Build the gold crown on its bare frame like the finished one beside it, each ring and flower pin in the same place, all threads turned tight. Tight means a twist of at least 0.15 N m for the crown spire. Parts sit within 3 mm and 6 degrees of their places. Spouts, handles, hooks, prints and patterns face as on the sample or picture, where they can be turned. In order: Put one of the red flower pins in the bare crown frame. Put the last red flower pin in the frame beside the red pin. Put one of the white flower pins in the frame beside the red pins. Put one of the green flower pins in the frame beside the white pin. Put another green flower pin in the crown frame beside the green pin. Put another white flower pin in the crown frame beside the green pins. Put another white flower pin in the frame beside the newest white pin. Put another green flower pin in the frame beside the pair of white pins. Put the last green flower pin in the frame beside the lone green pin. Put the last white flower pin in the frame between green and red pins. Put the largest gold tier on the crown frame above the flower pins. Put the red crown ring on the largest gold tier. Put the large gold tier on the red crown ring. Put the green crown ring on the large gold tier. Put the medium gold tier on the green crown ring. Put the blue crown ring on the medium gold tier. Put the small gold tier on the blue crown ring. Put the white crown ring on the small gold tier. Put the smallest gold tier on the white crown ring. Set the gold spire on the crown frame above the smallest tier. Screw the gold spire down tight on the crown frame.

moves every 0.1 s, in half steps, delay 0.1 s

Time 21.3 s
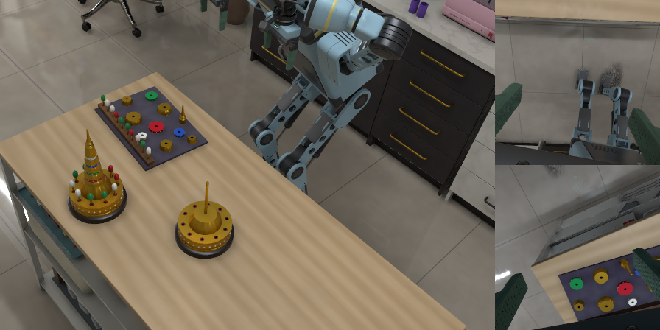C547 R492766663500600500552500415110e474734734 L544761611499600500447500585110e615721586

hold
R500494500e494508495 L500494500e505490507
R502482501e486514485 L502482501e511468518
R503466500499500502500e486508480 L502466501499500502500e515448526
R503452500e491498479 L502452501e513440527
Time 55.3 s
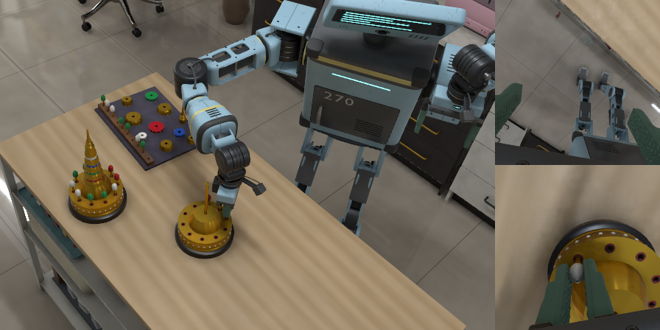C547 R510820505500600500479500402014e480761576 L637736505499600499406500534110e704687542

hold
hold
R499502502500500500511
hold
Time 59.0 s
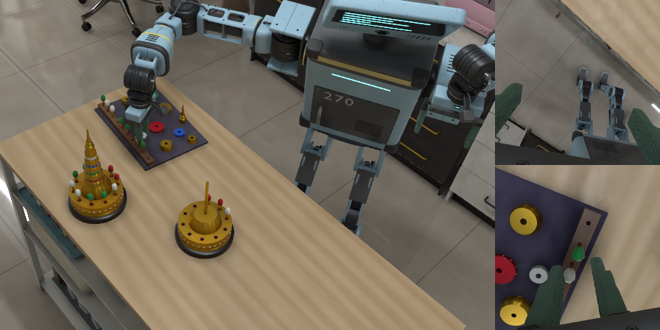C547 R443817575500600500467500406028e470754647 L637736505499600499406500534110e704688542

R500500500
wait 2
R501500498
hold
R501500498
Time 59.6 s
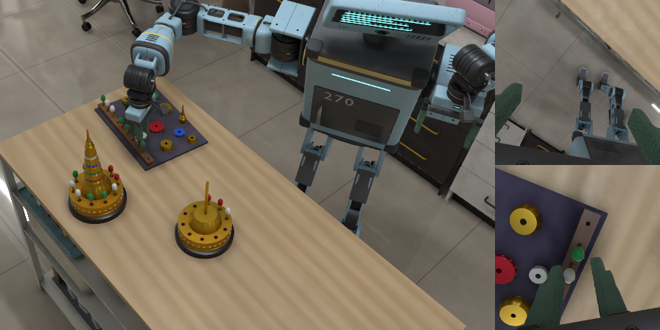C547 R443817575500600500467500405028e470754647 L637736505499600499406500534110e704688542

hold
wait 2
R500512500
R501526498
R501538498
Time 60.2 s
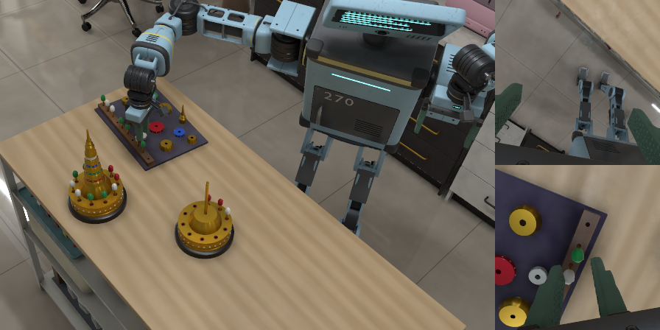C547 R444818575500600500467500405028e470754646 L637736505499600499406500534110e704688542

R498542499
R500536500
R500524500
hold
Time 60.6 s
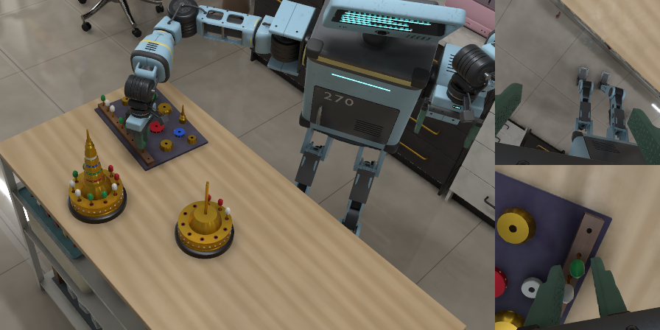C547 R443826575500600500467500406028e470755645 L637736505499600499406500534110e704688542

hold
R500500500
R500500500500500500471
hold
hold
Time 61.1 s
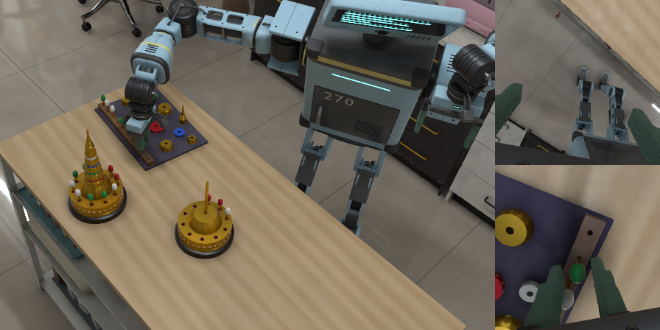C547 R443827575500600500467500405028e470755645 L637736505499600499406500534110e704688542

hold
hold
hold
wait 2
R500484500
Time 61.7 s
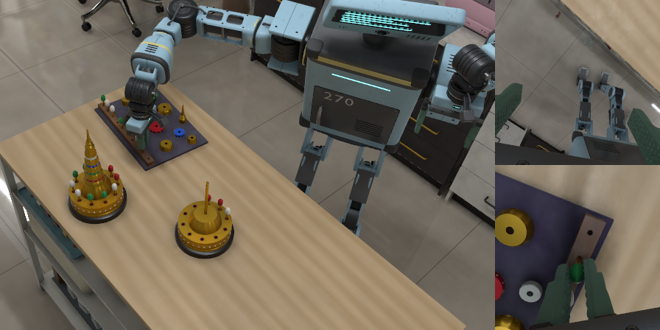C547 R443827575500600500467500405015e470755645 L637736505499600499406500534110e704688542

R501462498
R509438492
R521422481
R541436461500502500500
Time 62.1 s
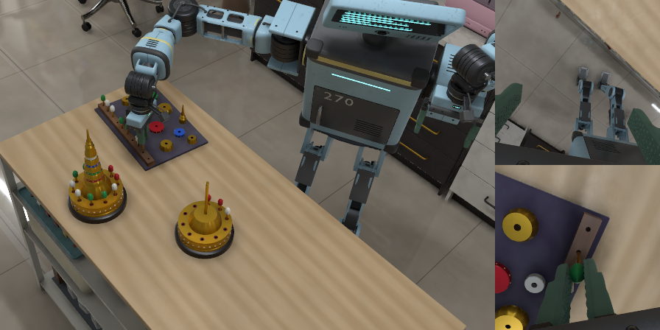C547 R444820574500600500467500405015e470754646 L637736505499600499406500534110e704688542

R561460442
R571474429501502498500
R574480429e484498442
R573482431500502500500
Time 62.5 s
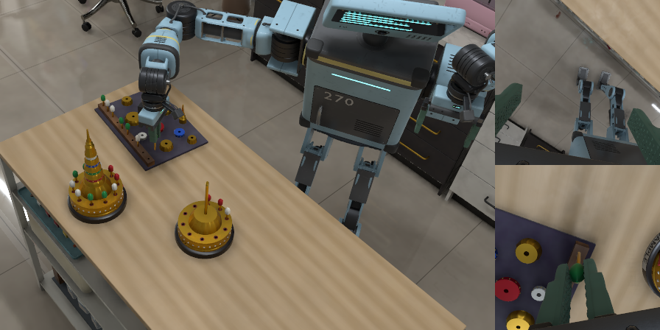C547 R456809563500600500466500406015e468755638 L637736505499600499406500534110e704688542

R573478431
R576482430500502500500
R574482429
R573482431501502498500
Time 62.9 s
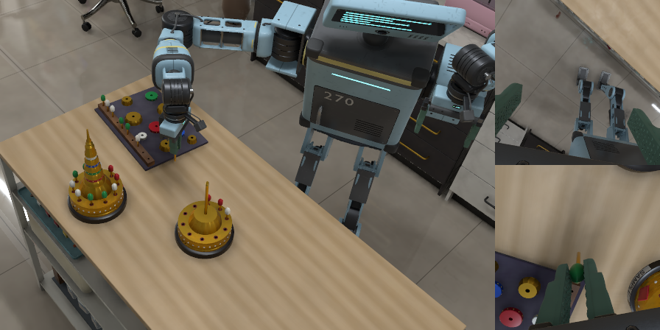C547 R473805548499600500465500406015e466754624 L637736505499600499406500534110e704688542

R574480432e505490420
R573480431498502499500
R573482431
R571484429500502500500
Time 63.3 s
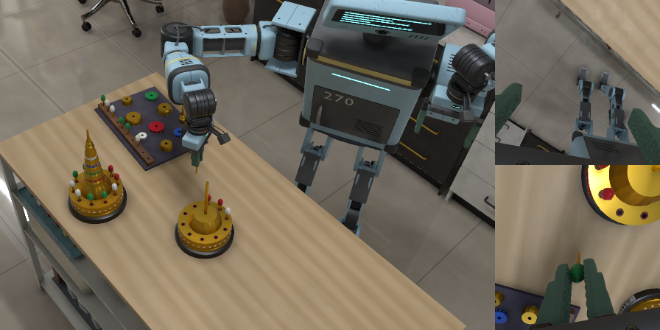C547 R489800532500600500463500407015e468753605 L637736505499600499406500534110e704687542

R570482425
R561482420500502500500
R552486415
R534498408497502500500
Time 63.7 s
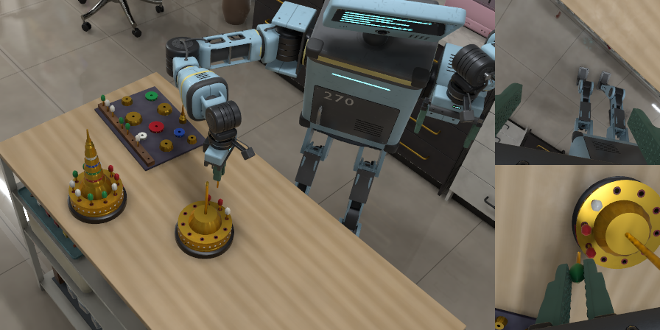C547 R504797516500600501462501407015e474751586 L637736505499600499406500534110e704687542

R517514409497502500500e545496426
R503548432
R498574456499502502500
R497570482
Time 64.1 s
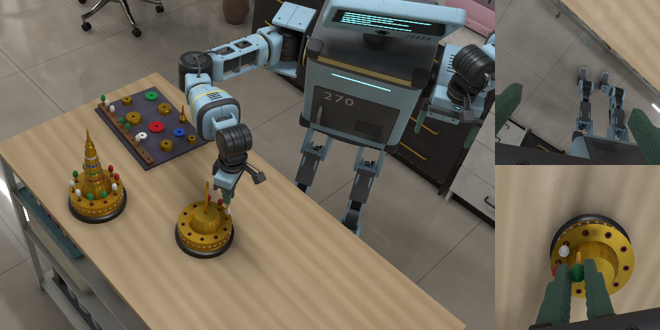C547 R509801498500600501461501408015e484752570 L637737505499600499406500534110e704688541

R498548496
R499524502
R499508502
hold
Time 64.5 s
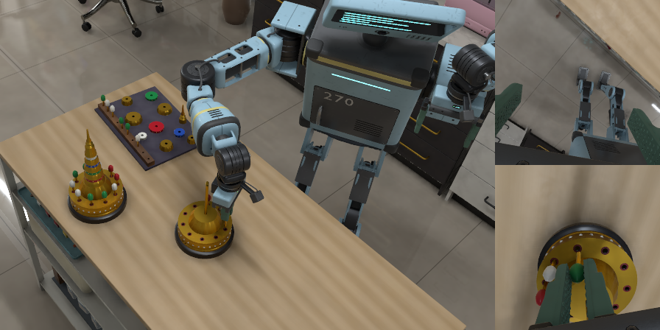C547 R509812495500600500460500408015e485757568 L637736505499600499406500534110e704688542

hold
hold
hold
R499500502
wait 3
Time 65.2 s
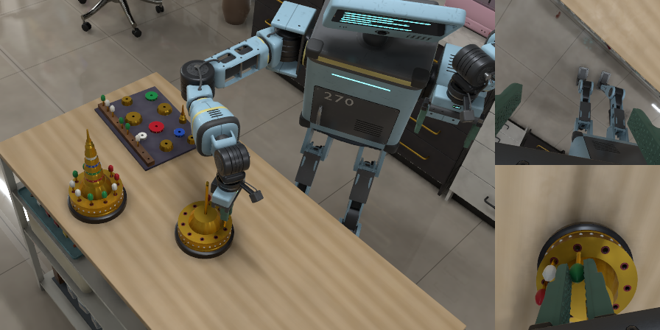C547 R509812496500600500460500408015e485757568 L637736505499600499406500534110e704688542

R503500497
R505500497
hold
hold
hold
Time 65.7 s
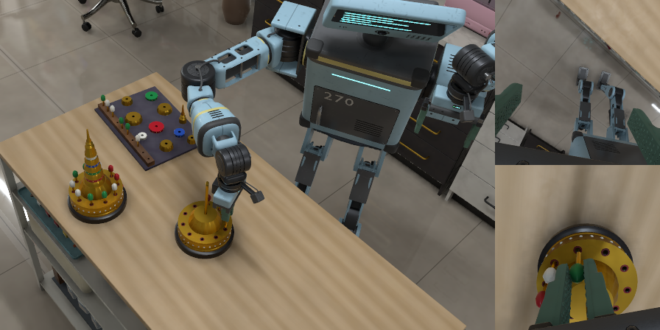C547 R509812495500600500460500408015e485757568 L637736505499600499406500534110e704688542

R499508502
R499516504
R499520504
R499520502
R500520500
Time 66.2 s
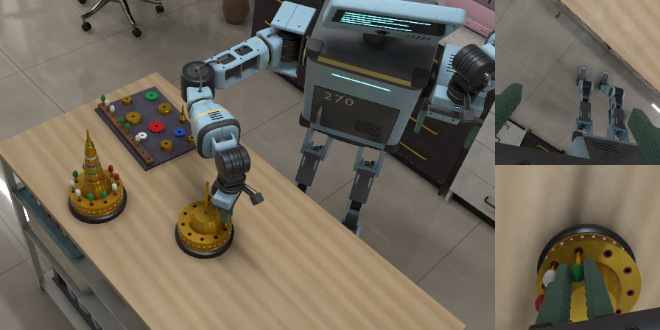C547 R509815496500600500460500408015e485758568 L637736505499600499406500534110e704688542

R500522500
R500518500
R500514500
R500508500
